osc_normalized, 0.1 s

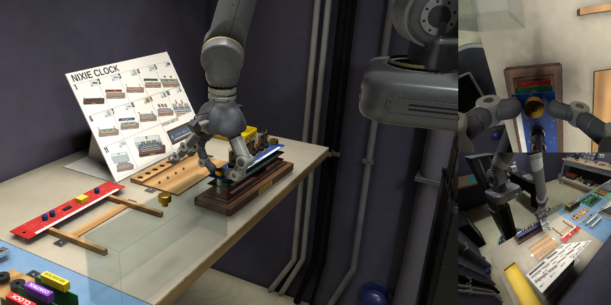R 451 105 88, 0 0 -100, 92 -39 0, 30, tips 0 -28 158, 30 122 159, 0 25 160, -30 124 157. Base. Camera 135 1078 541, 27 -89 -36, -95 -30 3

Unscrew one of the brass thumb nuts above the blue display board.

[0.000, 0.000, 0.000, 0.000, 0.001, -0.108, 0.61, 0.000, 0.000, 0.000, 0.000, 0.000, 0.000, 0.000, 0.000, 0.000, 0.000, 0.000, 0.000, 0.000, 0.000, 0.000]
